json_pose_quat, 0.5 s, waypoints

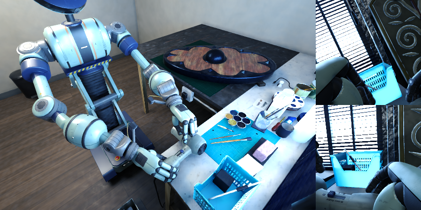R 821 8 893, 32 64 -70, 93 -9 35, 58, tips 15 10 124, 21 83 125, 4 84 125, -12 85 122. L 811 90 964, 52 -24 -82, -84 2 -54, 0, tips 21 -44 80, 18 -48 125, 6 -44 75, -10 -40 66. Camera 1013 -170 1454, -59 42 -69, 61 79 -3
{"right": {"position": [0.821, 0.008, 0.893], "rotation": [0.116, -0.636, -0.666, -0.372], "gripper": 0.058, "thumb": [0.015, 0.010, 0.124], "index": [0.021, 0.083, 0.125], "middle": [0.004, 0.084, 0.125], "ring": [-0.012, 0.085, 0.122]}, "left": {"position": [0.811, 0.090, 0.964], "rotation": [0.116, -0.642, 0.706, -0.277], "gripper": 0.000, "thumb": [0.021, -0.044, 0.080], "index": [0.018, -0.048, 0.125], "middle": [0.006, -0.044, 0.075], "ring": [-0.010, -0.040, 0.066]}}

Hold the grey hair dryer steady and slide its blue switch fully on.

{"right": {"position": [0.821, 0.007, 0.893], "rotation": [0.119, -0.632, -0.666, -0.377], "gripper": 0.041, "thumb": [0.015, 0.018, 0.124], "index": [0.021, 0.073, 0.125], "middle": [0.004, 0.074, 0.125], "ring": [-0.012, 0.075, 0.122]}, "left": {"position": [0.810, 0.091, 0.945], "thumb": [0.022, -0.044, 0.080], "middle": [0.007, -0.044, 0.075]}}
